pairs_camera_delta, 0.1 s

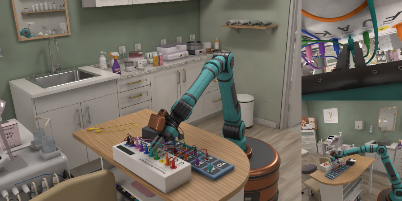R 10 213 1359, -60 75 -29, 63 21 -75, 11. Base. Camera 740, -6 -95 -32

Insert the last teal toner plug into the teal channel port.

position x=+0 y=+12 z=+3 rotation rx=+1.0 ry=+0.3 rz=-1.1 grip=-11 | base forward=+0 left=+0 turn_left=+0.0
